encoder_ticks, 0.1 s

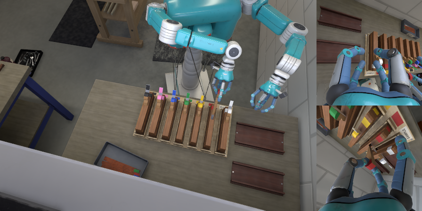R joints 119 20 -93 71 87 -85 4, 565 -9 209, 52 -24 -82, 36 93 -4, 5, tips 0 -9 122, 75 0 122, 0 9 122, -75 0 122. L joints 88 45 -54 68 -92 64 -16, 679 137 243, 53 -48 -70, 34 -64 69, 33, tips 0 23 123, 23 0 123, 0 -23 123, -23 0 123. Torso joints 391. Base. Camera 1032 -299 1126, -43 -2 -90, 10 99 -7
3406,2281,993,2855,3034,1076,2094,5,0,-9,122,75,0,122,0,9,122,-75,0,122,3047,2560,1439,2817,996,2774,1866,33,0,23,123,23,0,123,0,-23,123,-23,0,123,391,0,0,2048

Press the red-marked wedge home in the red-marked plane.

3393,2279,988,2859,3022,1087,2098,0,0,21,97,76,0,122,0,-31,75,-76,0,122,3047,2559,1439,2817,996,2774,1866,33,0,23,123,24,0,124,0,-23,123,-23,0,122,391,0,0,2048
